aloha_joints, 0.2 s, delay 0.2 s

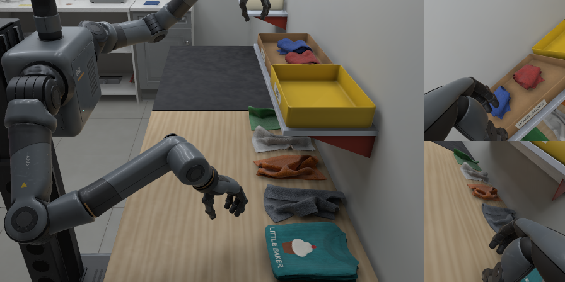R joints 1 48 -2 122 58 -74 -8, 514 -296 116, 0 0 -100, 82 57 0, 37, tips 17 20 123, 26 74 124, 6 74 124, -15 74 121. L joints 57 64 -11 91 64 -90 17, 654 368 456, 13 -2 -99, -98 11 -14, 39, tips 17 -19 124, 26 -74 125, 6 -74 124, -15 -75 121. Torso joints 681. Base. Camera 477 -1061 782, 1 86 -51, 100 -1 0
[1.000, 1.117, -0.194, 1.591, 1.118, -1.578, 0.301, 0.41, 0.017, -0.019, 0.124, 0.026, -0.074, 0.125, 0.006, -0.074, 0.124, -0.015, -0.075, 0.121, 0.026, 0.842, -0.028, 2.127, 1.012, -1.292, -0.145, 0.39, 0.017, 0.020, 0.123, 0.026, 0.074, 0.124, 0.006, 0.074, 0.124, -0.015, 0.074, 0.121, 0.681, 0.000, 0.000, 0.000]

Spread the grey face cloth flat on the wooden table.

[0.834, 1.180, -0.037, 1.798, 1.217, -1.657, 0.377, 0.41, 0.017, -0.019, 0.124, 0.026, -0.075, 0.125, 0.006, -0.074, 0.124, -0.015, -0.075, 0.121, 0.100, 0.818, -0.095, 2.073, 0.956, -1.274, -0.102, 0.39, 0.017, 0.021, 0.123, 0.026, 0.074, 0.124, 0.006, 0.074, 0.124, -0.015, 0.074, 0.121, 0.680, 0.000, 0.000, 0.000]
